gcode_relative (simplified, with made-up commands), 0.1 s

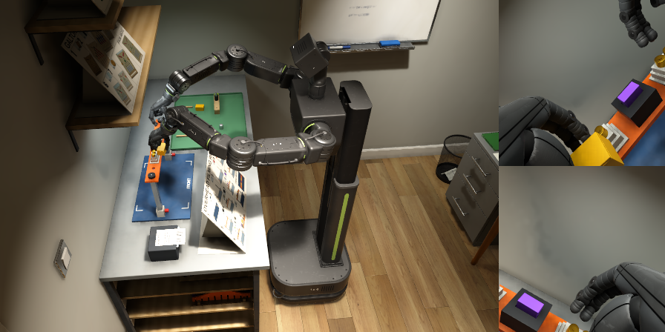R 692 -79 326, 2 28 -96, 100 -7 1, 24, tips 13 21 105, 20 57 105, 5 58 105, -8 34 54, -18 34 49. L 680 63 312, -1 0 -100, -98 20 1, 25, tips 13 -19 105, 20 -56 105, 5 -56 106, -9 -36 47, -18 -35 42. Base. Camera 406 1322 1386, -5 -72 -69, -100 8 -2

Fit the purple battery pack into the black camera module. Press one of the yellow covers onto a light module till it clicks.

T1 G91 G1 X-2.4 Y-5.4 Z1.1 A0.0 B0.0 C0.0 S24.3
T2 G91 G1 X7.8 Y-3.9 Z-5.0 A0.1 B-0.3 C2.1 S9.7
